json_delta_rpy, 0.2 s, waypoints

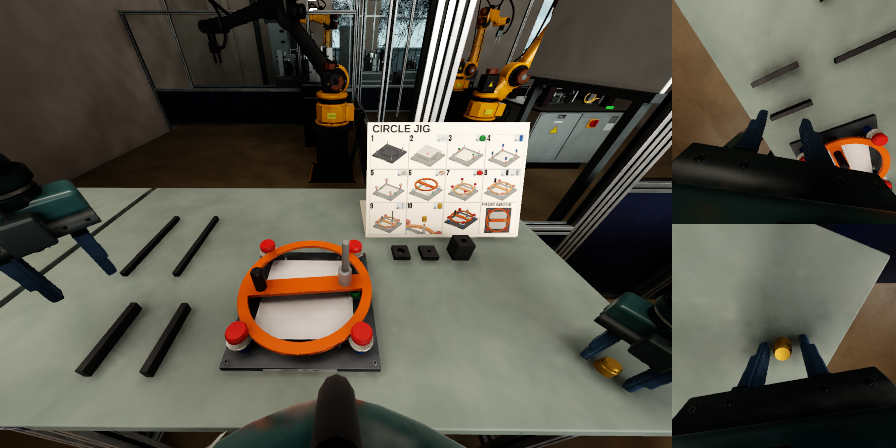R 258 -438 864, 0 0 -100, -87 -50 0, 41. L 311 349 1018, 0 0 -100, 79 -61 0, 46. Base. Head 0 38. Camera 116 0 1264, 79 0 -61, 0 -100 0

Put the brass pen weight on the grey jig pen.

{"right": {"position": {"x": 0.1, "y": 0.0, "z": 0.4}, "rotation": {"roll": 0.1, "pitch": -0.1, "yaw": 0.3}, "grip": 0.01}, "base": {"forward": -0.3, "left": -0.5, "turn_left": 0.0}, "head": {"pan": 0.2, "tilt": -0.1}}
